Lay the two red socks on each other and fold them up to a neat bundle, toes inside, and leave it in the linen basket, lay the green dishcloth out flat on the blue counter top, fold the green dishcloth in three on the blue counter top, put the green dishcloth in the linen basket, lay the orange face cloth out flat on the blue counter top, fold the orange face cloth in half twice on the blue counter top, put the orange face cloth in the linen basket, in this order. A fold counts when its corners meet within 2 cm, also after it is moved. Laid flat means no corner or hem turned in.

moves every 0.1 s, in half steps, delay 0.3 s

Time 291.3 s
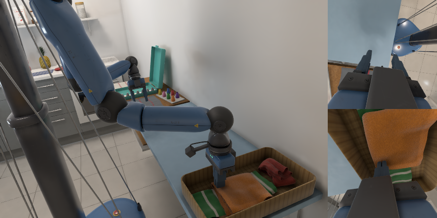C523 R529627383500600500525500403002e452557399 L454608533514591460406500466060e385561504

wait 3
R498502502
R497502507
R497500509
R497500507
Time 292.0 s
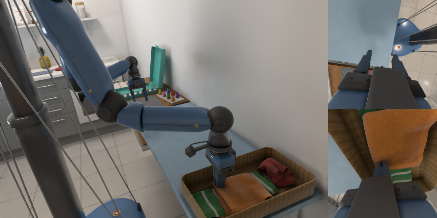C523 R529627383500600500525500403004e452557399 L454608533514591460406500466060e385561504

R497500505
R498500502
hold
hold
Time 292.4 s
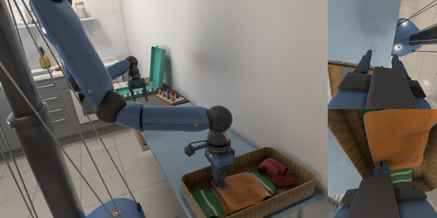C523 R529627384500600500526500403004e451557400 L454608533514591460406500466060e385561504

R500490500500500500504
R500480500500502500518
R497474494504508501500
R495472485510518500540
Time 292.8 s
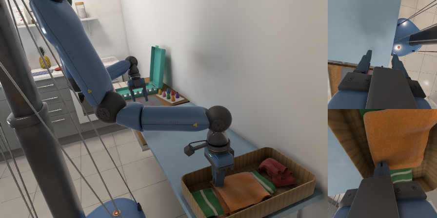C523 R529626385500600500526500403004e451557400 L454608533514591460406500466060e385561504

R491482471516534501540
R488494463523548502540
R490498465522544500540
R493498473516534499500
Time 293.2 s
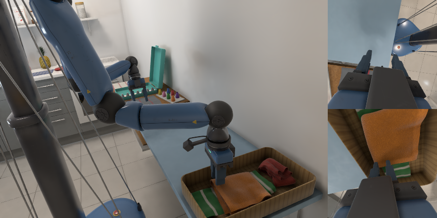C523 R528621381499600507511507401037e451557398 L454608533514591460406500466060e385561504

R496500487508518501500
hold
R500500502500500500500
hold
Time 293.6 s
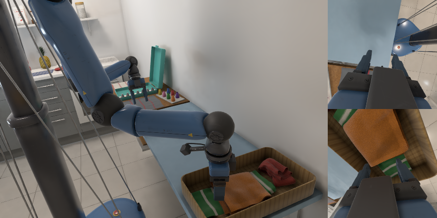C523 R526621375502598520485520403077e451557394 L454608533514591461406500466060e385561504

hold
hold
R500508500
R500516500
R502522500
